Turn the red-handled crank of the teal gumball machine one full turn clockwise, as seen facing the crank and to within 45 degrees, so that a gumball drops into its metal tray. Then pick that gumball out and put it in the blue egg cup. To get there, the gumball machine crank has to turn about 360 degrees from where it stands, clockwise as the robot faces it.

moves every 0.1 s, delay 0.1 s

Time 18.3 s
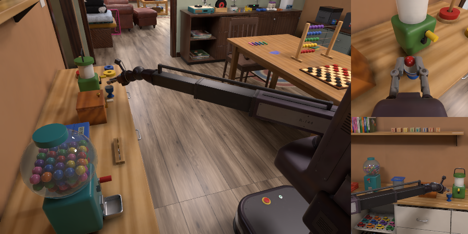C535 R407634532409535524525500597020e474617508

hold
R497504503500500498500
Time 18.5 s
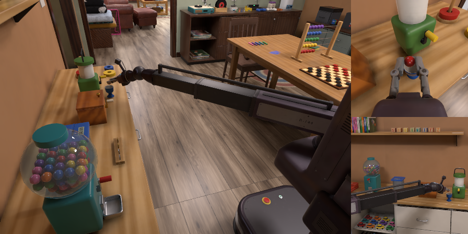C535 R407634532409535524525500597020e474617508

R494507505499500496500
R494510506498500494500
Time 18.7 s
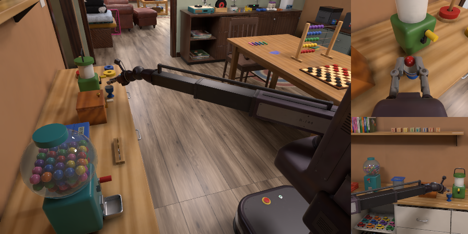C535 R406636533411538523525500597020e472617509

R495512504498500493500
R497511503498500493500
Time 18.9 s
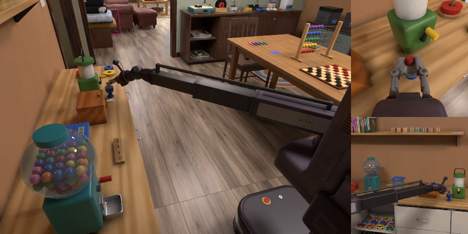C535 R405638534413543523525500597020e470617510

R499509501498500494500
R500506500499500496500
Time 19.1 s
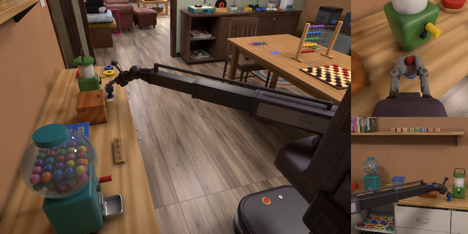C535 R405640534415548522525500597020e468617511

R500503500
R500502500500500499500
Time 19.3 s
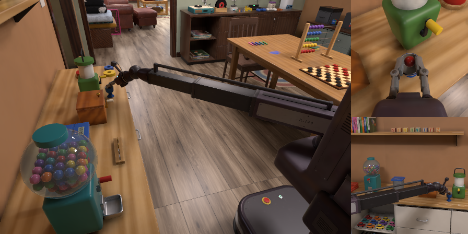C535 R405641534416549522525500597020e468617511

hold
hold
